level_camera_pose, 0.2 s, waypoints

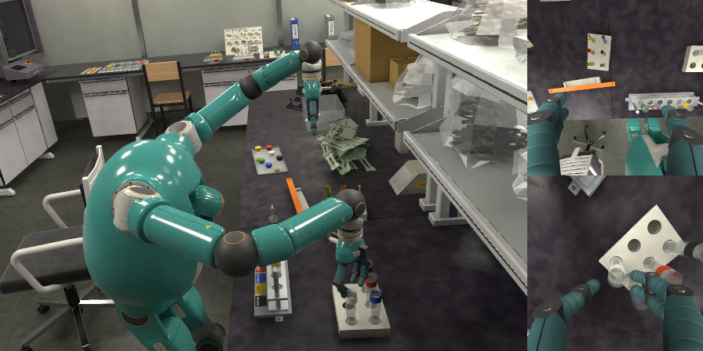R 158 755 941, 1 100 0, 68 0 74, 42, tips 0 -30 145, 12 29 146, -12 29 146. L 126 500 1481, 0 100 -1, -8 -1 -100, 126, tips 0 75 145, 12 -74 147, -12 -74 147. Base. Camera 1702, -3 42 91, 100 8 0
R540689485501600500568500574042t500500500i500500500m500500500 L532625620500600499492499400126t500500500i500500500m500500500 B500500500

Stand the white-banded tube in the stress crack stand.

R540694486500600500568500574021t500511500i500489500m500489500
